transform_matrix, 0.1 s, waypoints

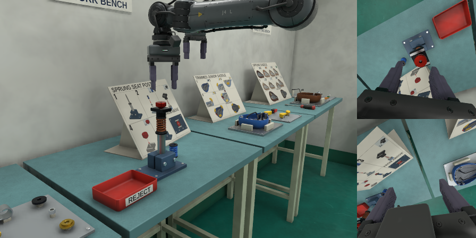R 571 -40 378, 0 0 -100, 0 -100 0, 94. L 290 341 287, 0 0 -100, 40 92 0, 56. Base. Camera -397 822 376, 76 -60 -23, -62 -79 0
right matrix: 1.000 0.000 0.000 0.571 0.000 -1.000 0.000 -0.040 0.000 0.000 -1.000 0.378; gripper: 0.094
left matrix: -0.918 0.396 0.003 0.290 0.396 0.918 -0.001 0.341 -0.003 0.000 -1.000 0.287; gripper: 0.056
base: 0.000 0.000 0.000

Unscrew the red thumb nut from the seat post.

left matrix: -0.893 0.450 0.002 0.292 0.450 0.893 -0.001 0.348 -0.003 0.000 -1.000 0.280
